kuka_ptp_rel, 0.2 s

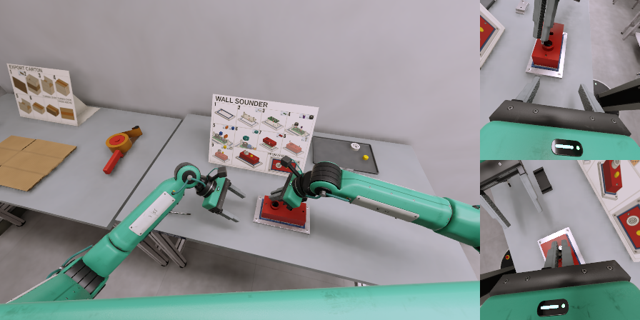R joints 43 55 -67 126 -124 57 6, 474 -135 101, 28 49 -83, 87 -50 0, 8. L joints 24 23 -41 107 -105 79 -56, 448 -13 82, -19 -74 -65, -97 26 -1, 81. Torso joints 745. Base. Head -2 49. Camera 133 -5 684, 66 -3 -75, -4 -100 0

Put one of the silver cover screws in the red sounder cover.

R: PTP_REL {A1 -0.39, A2 -2.57, A3 -0.63, A4 0.13, A5 -2.77, A6 1.79, A7 2.26}
R: GRIP(0.2)
